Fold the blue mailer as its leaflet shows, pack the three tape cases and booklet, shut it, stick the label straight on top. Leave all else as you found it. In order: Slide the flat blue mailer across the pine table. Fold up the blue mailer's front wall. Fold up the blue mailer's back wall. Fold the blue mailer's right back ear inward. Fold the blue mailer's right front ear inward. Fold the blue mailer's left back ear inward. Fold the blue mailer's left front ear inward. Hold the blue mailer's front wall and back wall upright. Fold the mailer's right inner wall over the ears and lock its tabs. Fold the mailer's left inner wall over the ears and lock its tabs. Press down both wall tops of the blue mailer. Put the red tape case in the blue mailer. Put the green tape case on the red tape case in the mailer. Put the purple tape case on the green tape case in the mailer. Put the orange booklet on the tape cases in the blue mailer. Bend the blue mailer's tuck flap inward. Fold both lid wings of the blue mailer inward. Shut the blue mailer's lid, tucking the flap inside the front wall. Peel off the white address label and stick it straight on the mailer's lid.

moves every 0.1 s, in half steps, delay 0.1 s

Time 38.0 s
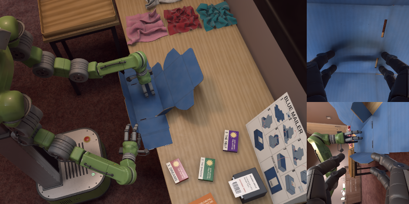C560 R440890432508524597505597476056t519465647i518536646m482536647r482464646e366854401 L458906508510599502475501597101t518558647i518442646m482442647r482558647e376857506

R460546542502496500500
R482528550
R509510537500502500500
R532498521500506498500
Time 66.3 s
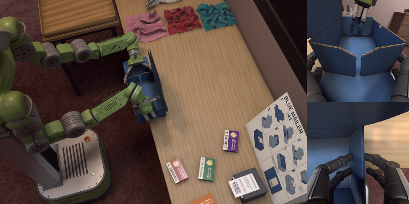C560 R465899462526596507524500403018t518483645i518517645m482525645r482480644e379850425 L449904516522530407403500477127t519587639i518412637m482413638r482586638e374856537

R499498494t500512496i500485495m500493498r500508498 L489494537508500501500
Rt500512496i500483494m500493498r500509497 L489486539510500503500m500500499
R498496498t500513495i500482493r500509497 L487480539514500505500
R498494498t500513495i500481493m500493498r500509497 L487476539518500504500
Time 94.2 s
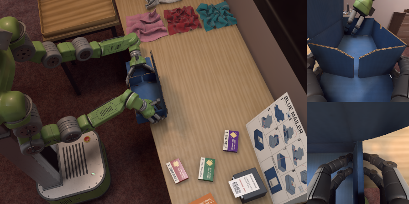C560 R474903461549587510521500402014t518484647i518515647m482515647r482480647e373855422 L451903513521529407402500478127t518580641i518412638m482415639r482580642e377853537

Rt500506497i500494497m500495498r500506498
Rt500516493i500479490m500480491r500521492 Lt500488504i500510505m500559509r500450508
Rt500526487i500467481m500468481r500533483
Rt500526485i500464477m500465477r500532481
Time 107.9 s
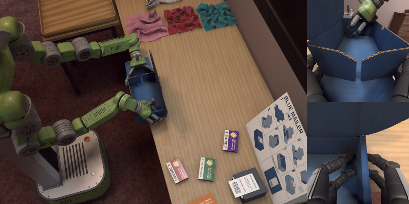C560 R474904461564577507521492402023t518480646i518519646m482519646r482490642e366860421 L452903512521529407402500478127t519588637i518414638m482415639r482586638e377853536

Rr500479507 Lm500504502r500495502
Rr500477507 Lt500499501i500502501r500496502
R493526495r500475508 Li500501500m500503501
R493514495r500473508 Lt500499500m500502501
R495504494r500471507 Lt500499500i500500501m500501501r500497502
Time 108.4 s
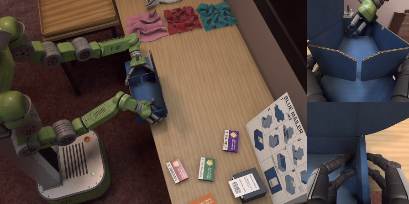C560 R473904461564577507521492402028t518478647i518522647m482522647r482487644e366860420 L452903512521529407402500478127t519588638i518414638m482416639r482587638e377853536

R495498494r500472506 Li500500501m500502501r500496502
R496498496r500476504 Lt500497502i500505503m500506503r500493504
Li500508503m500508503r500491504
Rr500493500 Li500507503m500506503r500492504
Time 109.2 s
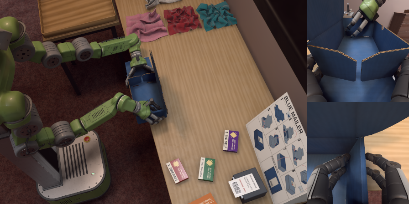C560 R473902461565575509522493403028t518477647i518522647m482522647r482464649e364860419 L452903512521529407402500478127t519587638i518414638m482416639r482586638e377853536

R502500500494500497500t500499500i500495500m500494500r500508498
R502498500494500497500i500494500m500494500r500501499 Li500501500
Rt500499500i500499500m500494500r500499499 Lr500499500
Rm500494499 Lt500501500m500500501
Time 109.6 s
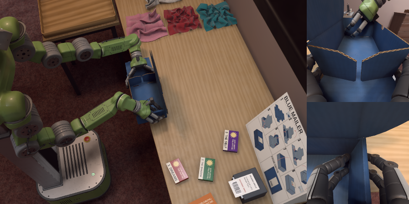C560 R474902461567574506521488403023t518477646i518516647m482514647r482470647e364861420 L453903512521529407402500478127t519587637i518414637m482415638r482588637e377853536

Ri500501499m500497499 Lt500504498i500496498m500494497r500501500
Rt500509497i500484494m500486494r500516496 Lt500501500i500501501m500499500r500496502
Rt500520492i500470485m500472485r500532489 Lt500496503i500507504m500505503r500490505
Rt500527487i500461476m500463475r500542481 Li500508504r500491504
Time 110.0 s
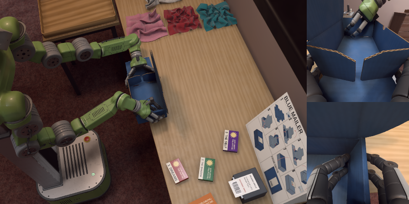C560 R474902461567574506521488403015t518482645i518512646m482509646r482475646e364861420 L452903512521529407402500478127t519590635i518411636m482412637r482588637e377853536

Rt500519490i500466478m500467477r500529485 Li500506504m500504503r500494504
Rt500515493r500522489 Lt500497501i500502501m500501500r500496502
Lt500499501i500500501m500499499r500498502
Lt500499500m500497498r500499501
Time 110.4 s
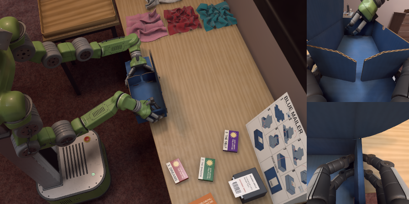C560 R474902461567574505520488403003t518489643i518508644m482505644r482486642e365861420 L452903512521529407402500478127t519589636i518412637m482414638r482587638e377853536

Li500501501
Lt500499500i500501500r500499500
Lt500499501
Lt500497502i500504502m500502501r500495502
Rt500514493i500471482m500472481r500520491 Lt500494504i500508504m500507503r500491505
R498502500502496496500t500511495i500475485m500475484r500516494 Lt500491505i500510505m500509505r500489506
R498508498501494494500t500509496i500477487m500478486r500513495 Li500509505
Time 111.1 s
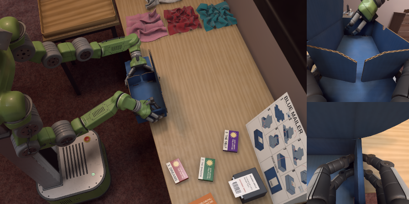C560 R474902461567574505521488403003t518489643i518508644m482505644r482486643e365861420 L452903512521529407402500478127t519589636i518413637m482415638r482587637e377853536

R494514497501494494500t500508497i500479488m500479487r500511496 Lt500494503i500507504m500505502r500492504
R494522497503496494500t500507497i500480489m500480488r500510496 Lt500496503i500505503m500504502r500494503
R494530497503496494500t500506497m500481488 Lt500497502i500504502m500502501r500495502
R491538495i500482490m500483490r500511495 Li500503502m500501501r500496502
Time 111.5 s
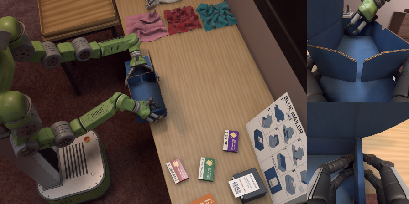C560 R474902461570571506521487403004t518488643i518508644m482505644r482485643e363862420 L452903512521529407402501478127t518588637i518413637m482415638r482587638e377853536

R491544495503494494500i500482491r500511496 Lt500498501i500501501m500499500r500498501
R489550493503494492500t500506498r500510496 Lt500499501i500500501m500498499r500499501
R489552493503494492500t500505498i500482491m500483491 Lt501500500
Ri500483491m500484491 Li500501500m500498499r500500501
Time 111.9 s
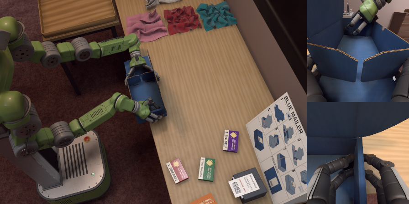C560 R474902461571570506521487403004t518488643i518508644m482505644r482485643e363862419 L452903512521529407402501478127t519589636i518412637m482413638r482588637e377853536

Lt500500501i499500500m500498499
Rr500509497 Lt499500500i500499499r500499500
Li500498499m500498499
hold
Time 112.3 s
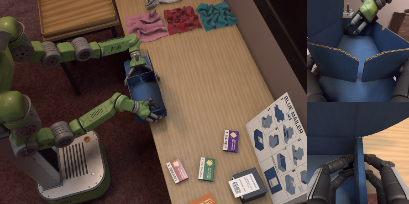C560 R474902461571571506521487403004t518488643i518508644m482505644r482485643e363862419 L452903512521529407402500478127t519591635i518411637m482411637r482590636e377853536

Ri500483492 Lr500499501
Lt500497502i500502501m500502501r500495503
Lt500495503i500504502m500504502r500493504
R491548493 Li500505502m500505502
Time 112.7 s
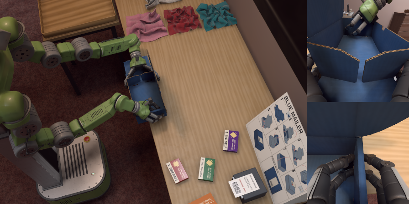C560 R474902461571571506521487403005t518488643i518508644m482505644r482485643e363862419 L452903512521529407402500478127t518591635i518412637m482412637r482589637e377853536

R493542495502494498500
R494534497502494500500 Li500502501r500495503
R496526498502496500500
R496516500500496502500 Lt500496503i500502502m500501501r500493504
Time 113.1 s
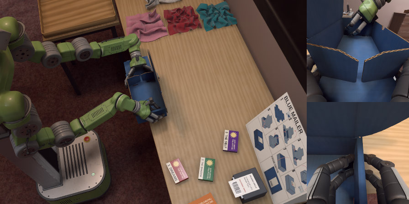C560 R474902461568573505521487403005t518488643i518508644m482505644r482485643e364861420 L452903512521529407402499478127t519589636i518414637m482415638r482589637e378853536

R496508502500494504500 Lm500502501
R498502502502494504500 Lm500501501r500494503
R496500502 Lt500498501i500502501m500499500r500496502
Rr500510496 Li500501500m500497499r500497502
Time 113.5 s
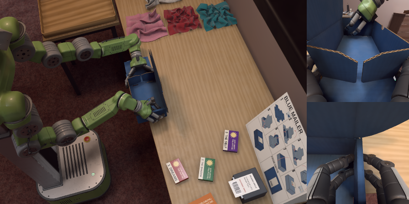C560 R475903461565575505523487404005t518488643i518508644m482505644r482485643e366860421 L452903512520529406402499478127t519589637i518412637m482415639r482588637e378853537

Rm500485492 Lt500499500i500499500r500498501
Lt500500501i500499500m500498499r500499501
Rt500504498i500488494m500489494r500507497 Lt500501500i500499500m500498499
Rt500501500i500496499m500497499r500502500 Lm500498498
Rt500499500i500501500m500501500r500499500
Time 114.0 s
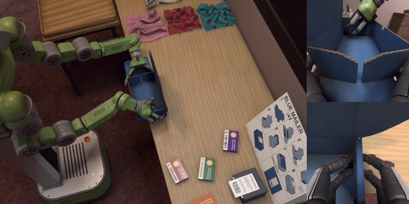C560 R474902461566575506523488404005t518487643i518508644m482505644r482484643e365860420 L452903512520529406402500479127t519591635i518410636m482412637r482590636e377853536

Rt500499500i500501500m500501500r500499500 Lm500498499
Rt500498500i500501500m500501500r500498500 Li500499499r500498501
Rt500497500i500501499m500501499r500497500
Rt500497500i500502499m500503499r500497500 Lt500499500
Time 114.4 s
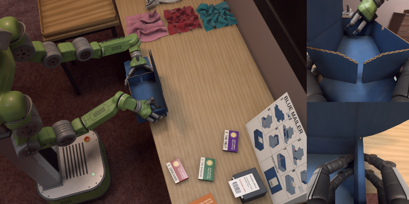C560 R474902461566575507524488404011t518485644i518512645m482509645r482482644e365860420 L452903512521529407402500479127t519591635i518410636m482409636r482590636e378853536

Rt500499500i500502499r500499500
Rt500501500i500502500r500501500
Rt500501500r500503500 Lt500499501i500502501m500501500r500498501
Ri500500501 Lt500497502i500505503m500504502r500495503
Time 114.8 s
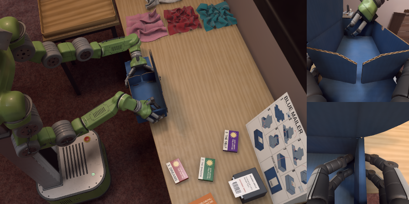C560 R474903461565575507524488404014t518484644i518514644m482511644r482481644e365860420 L452903512521529407402500478127t519591635i518409635m482409636r482589637e377853536

Ri500499500 Lt500496503i500506504m500505503r500494504
Rt500498501i500503501m500504501r500499501 Li500504503m500504502
R500498500500500500500i500505500m500505501r500498501 Lt500498501i500502502m500501501r500497502
R500498502498500502500t500498501 Li500501501m500499500r500498501
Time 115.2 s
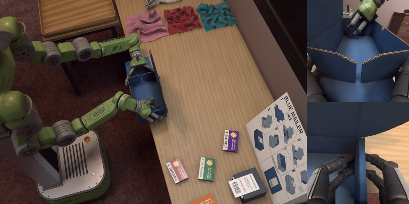C560 R474903462565576507524488404017t518483644i518516645m482514645r482482644e365860420 L452903512521529407402500478127t519589637i518410636m482413638r482588638e378853536

R500496502498502502500t500497501i500505501m500507501r500497501 Lt500499500i500501500m500498499r500499500
R500494502500502502500t500496501i500504501m500507501r500497501 Lt500501500i500501500
R498496500500500502500t500496501m500506501r500496501 Lm500498499r499500500
Rt500497501i500502501r500497501 Lt500501500m500498499
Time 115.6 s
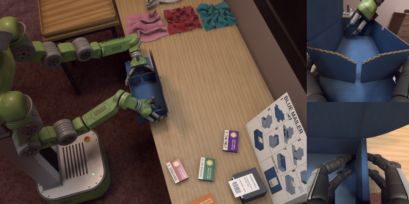C560 R474902462564577506524488404025t518480645i518521646m482520646r482480645e366860421 L452903512521529407402500478127t519590636i518410636m482412637r482588637e377853536

R500498498m500502501r500498501
Li500500501m500499499
Ri500501500 Li500500501
Li500501500
Lt500501500i500501500r500501500
Lt500502499i500499499m500499500r500502499
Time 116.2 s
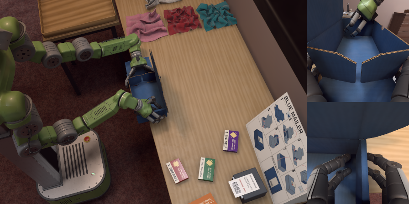C560 R474902462563577506524488404029t518478646i518523647m482523647r482477646e367859421 L452903512521529407402500478127t519591636i518409636m482410636r482589637e377853536

Lt500502498i500497499m500498499r500503498
Lt500503497i500496498m500497498r500503497
Lt500505494i500493496m500493495r500507495
Lt500504496i500496497m500494496
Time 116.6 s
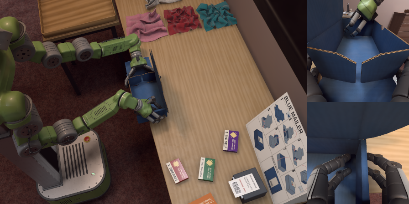C560 R474902462563577506524488404029t518478646i518523647m482523647r482477646e367859421 L452903512521529407402500478127t519594633i518406634m482407635r482592635e377853536

hold
hold
L496498502
L492498521504500500500
L489498537506498501500
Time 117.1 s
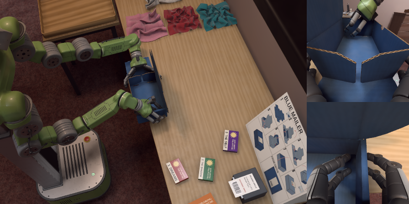C560 R474902462563577506524488404029t518478646i518523647m482523647r482477646e367859421 L452903512521529407402500478127t519597630i518404632m482403632r482596632e377853536

L488498545506498501500
L488500541506500501500
L492498525
hold
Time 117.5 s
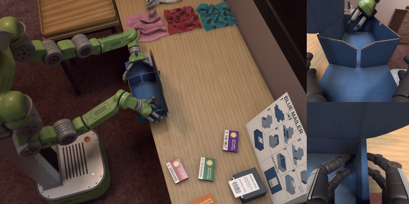C560 R474902462563577506524488404029t518478646i518523647m482523647r482477646e367859421 L450904522521533408403500477127t519597630i518404632m482403632r482596632e377851542

L498498498502500500500
R498498498
hold
R498490498500500502500t500496501i500504500m500504500r500496500 L498496498t500497503i500504502m500504502r500496502
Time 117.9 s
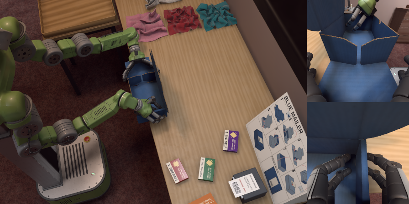C560 R474902462563577506524488404029t518478646i518523647m482523647r482477646e367859421 L450904522521534408403500477127t519597630i518404632m482403632r482596632e377851541

R496458496503502512500t500494501i500505500m500505500r500495500 L497490506506500501500t500491507i500510506m500510506r500490506
R491424495506504524500 L493486513512500503500t500488509i500512508m500513508r500488508
R486406495507504535500 L491484517514500503500t500488509i500512508m500512508r500488508
R478410502506504542500 L493482517512500503500t500490507i500511508m500511508r500489508
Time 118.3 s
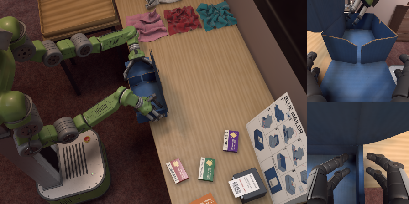C560 R473892462554584508524494403039t518472647i518528647m482527647r482473646e372851423 L450902525521540411403500477127t519587638i518413638m482413638r482587638e375851541

R470432529501502538500 L493482517512500503500t500491506i500511507m500510507r500489507
R467466555497500532500 L493484517514500503500t500491505i500511505m500511505r500489505
R468504567496500526500 L495484514514500503500t500492503i500513502m500513503r500487502
R473540561496500518500 L495486509512500503500t500493502i500512501m500512501r500488501
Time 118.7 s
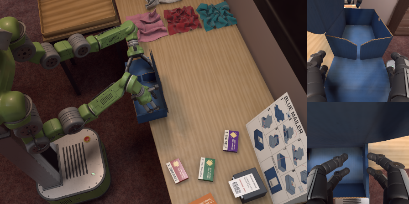C560 R467880468533594508523500403040t518472647i518528647m482528647r482472646e380841428 L449899528521548415403500477127t519577645i518424646m482423645r482576646e373850540

R481572538 L496490500t500494500i500511500m500511500r500488500
R491590515500500502500 L500494496504500502500t500495500i500512500m500512500r500488500
R496586502 L501498490t500494500i500512500m500512500r500488500
R498566498 L501498486502502500500t500490500i500505500m500505500r500495500
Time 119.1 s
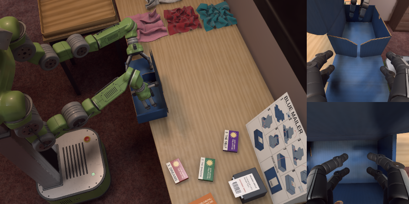C560 R463894477525597505523499403040t518472647i518528647m482528647r482472646e382843433 L448898530520554418403500477113t519568646i518440647m482439646r482560647e372849539

R498546496 L501498486502502500500t500489500i500504500m500505500r500496500
R498528496 L501498486502500500500t500490500
R498514498 L501498486502500502500t500500501i500507500m500507500r500493500
L501500488502500502500t500490501i500522499m500522499r500478499
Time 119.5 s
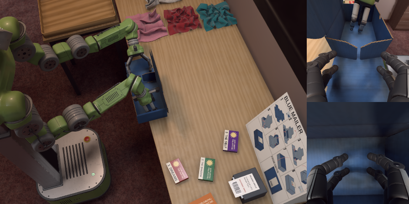C560 R463905477525597506523500403040t518472647i518528647m482528646r482473646e382847432 L449898527519555419403500477093t519556647i518447647m482447646r482553647e372850538

Lt500498500i500499500m500499500r500501500
Rr500499501 Lt500497499i500494500m500494500r500506500
L500498498m500489500
hold
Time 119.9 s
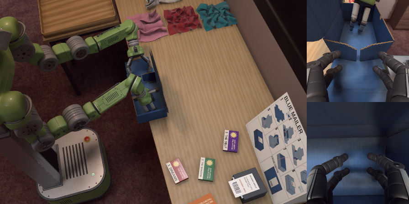C560 R463905477526597506523500403040t518472647i518528647m482528646r482473646e382847433 L449898526519556419403500477083t519552647i518453647m482453647r482547647e373850537

Rr500498501 L499500494
R498512496e500514500 L504502480498500498500e502498498
R498514496 L507506465496500498500
Rm500500501 L508506459
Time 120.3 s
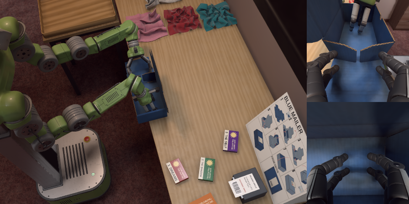C560 R463905477526597506523500403040t518472647i518528647m482528646r482473646e382848433 L450898523519555418403500477088t519552647i518448647m482448646r482551647e373850535

Rr500498502 L510504455
L510502455502500500500
Rr500497502 L510498457504500502500
L510498459504498502500
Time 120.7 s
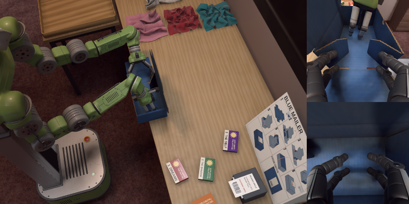C560 R463905478525597506523500403040t518472647i518528647m482529646r482473646e382848433 L452899515519554418403500477087t518551647i518449647m482448646r482551647e372852532

Rm500499502 L510498459506498501500
L508498459506500501500
Rr500496502 L509496463t500501500i500498500
Rm500500501 L506498477502500500500
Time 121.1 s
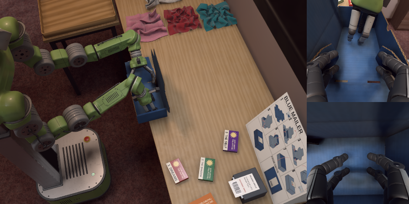C560 R463905477525597506523500403040t518472647i518528647m482528647r482472647e382848433 L454899507519558421403500477087t518551647i518449647m482448646r482551647e371853527

Rr500497501 L501500492
hold
L498500504
L494500525r500501500
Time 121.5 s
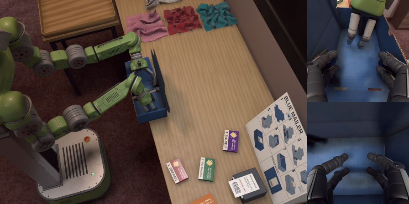C560 R463905477525597506523500403040t518472647i518528647m482527647r482472647e382848433 L454899504519559421403500477088t518552647i518448647m482448646r482551647e371853525

L488498543498500500500i500498499
Rm500501500 L487498551496500500500
Rm500502500 L487498555496500498500
L485496560496500498500i500498500
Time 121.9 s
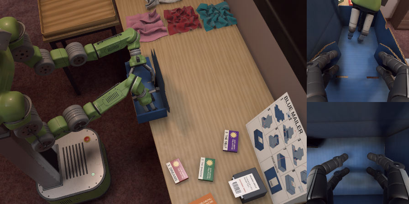C560 R463905477525597506523500403040t518472647i518528647m482527647r482472647e382848433 L452899512519557420403500476088t518552647i518448646m482448646r482552647e371852529

Rr500496501 L484492566496500498500
L481488576496502500500
L481486576496502500500i500501500
Rm500501501 L488490547
